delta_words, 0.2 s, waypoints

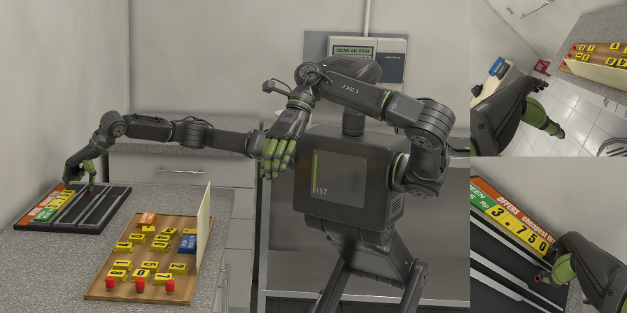R -447 638 1886, 1 100 -2, -100 1 1, 26, tips 15 18 124, 15 76 125, 7 43 74, -10 40 66, -21 39 59. L 112 433 1471, 0 100 0, 55 0 83, 96, tips 15 12 123, 21 -106 124, 4 -106 125, -13 -107 122, -28 -104 102. Base. Camera 671, 1 27 96, 100 -3 0

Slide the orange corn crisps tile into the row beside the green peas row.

R right 1 up 5 away 1 open 1t500500500i500499500m500501499r500500500l500500500 L right 0 B500500500
